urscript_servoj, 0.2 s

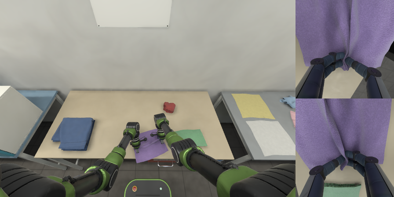R joints -16 24 39 2 -102 3, 469 -103 797, 1 0 -100, 97 24 1, 0, tips 0 -7 142, 12 7 144, -12 8 144. L joints -17 9 60 19 -104 29, 403 87 796, 1 1 -100, -97 -23 -1, 1, tips 0 9 141, 12 -8 144, -12 -10 144. Torso joints 797. Base. Head 0 52. Camera 109 0 1797, 62 0 -78, 0 -100 0
servoj([-0.2869, 0.4175, 0.6769, 0.0306, -1.7817, 0.0455]) # right
rq_move(255) # right
set_thumb([0.000, -0.007, 0.142]) # right
set_index([0.012, 0.007, 0.144]) # right
set_middle([-0.012, 0.008, 0.144]) # right
servoj([-0.2973, 0.1638, 1.0501, 0.3350, -1.8176, 0.5136]) # left
rq_move(253) # left
set_thumb([0.000, 0.009, 0.141]) # left
set_index([0.012, -0.008, 0.144]) # left
set_middle([-0.012, -0.010, 0.144]) # left
set_torso([0.797])
set_base([0.000, 0.000, 0.0000])
set_head([0.0007, 0.8999])

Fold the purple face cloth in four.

servoj([-0.2905, 0.3493, 0.8270, 0.0208, -1.8284, 0.0345]) # right
set_thumb([0.000, 0.014, 0.130]) # right
set_index([0.012, -0.009, 0.136]) # right
set_middle([-0.012, -0.009, 0.136]) # right
servoj([-0.3015, 0.1227, 1.1363, 0.3371, -1.8199, 0.5525]) # left
rq_move(255) # left
set_thumb([0.000, -0.011, 0.130]) # left
set_index([0.012, 0.007, 0.136]) # left
set_middle([-0.012, 0.007, 0.137]) # left
set_base([0.000, 0.000, 0.0001])
set_head([0.0036, 0.9006])
